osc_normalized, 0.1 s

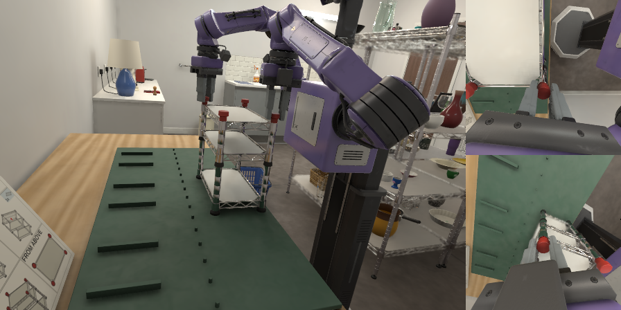R 464 -43 289, 0 1 -100, -78 -63 -1, 24. L 306 182 288, 0 0 -100, -100 9 0, 24. Base. Camera 557 860 407, -21 -93 -32, -98 19 10

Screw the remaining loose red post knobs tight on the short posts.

[0.000, 0.000, 0.000, 0.000, 0.000, 0.000, 1.00, 0.000, 0.000, 0.000, 0.000, 0.000, 0.000, 1.00, 0.000, 0.000, 0.000]
